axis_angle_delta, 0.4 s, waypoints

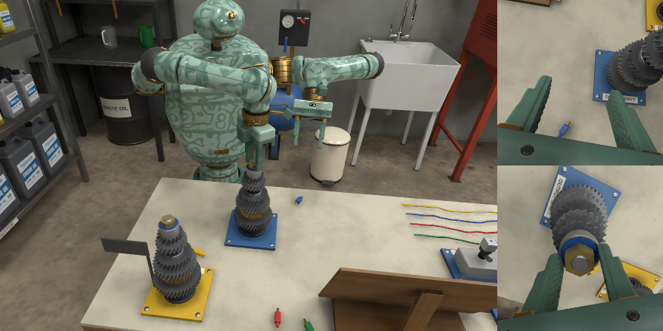R 556 45 1037, 1 -1 -100, 94 34 1, 37. L 498 214 1044, 59 -25 -77, -39 -92 -1, 58. Base. Camera 1275 -118 1534, -81 16 -57, 19 98 1

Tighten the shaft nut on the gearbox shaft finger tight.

right position: 0.0 0.0 0.1; rotation: 0.00 0.01 1.00 43.5
left position: 0.0 0.0 0.0
